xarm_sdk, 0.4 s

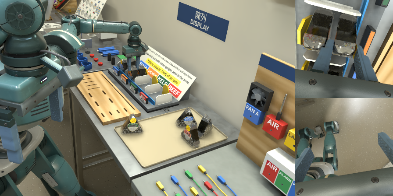R 324 -331 412, 0 0 -100, 0 -100 0, 110. L 187 660 97, 0 0 -100, -70 -71 0, 35. Base. Camera 591 -670 725, -20 84 -50, 96 27 7
right.set_servo_cartesian([324.1, -330.6, 412.3, -180.0, 0.0, 0.0])
right.set_gripper_position(850)
left.set_servo_cartesian([186.9, 660.3, 96.7, -179.8, 0.0, -44.7])
left.set_gripper_position(268)
base.move(0.0, 0.0, 0.0)

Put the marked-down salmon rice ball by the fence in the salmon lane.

right.set_servo_cartesian([324.2, -330.6, 412.4, -180.0, 0.0, 0.0])
left.set_servo_cartesian([186.9, 660.3, 97.7, -179.8, 0.0, -44.7])
left.set_gripper_position(384)
base.move(0.1, 0.0, 0.0)
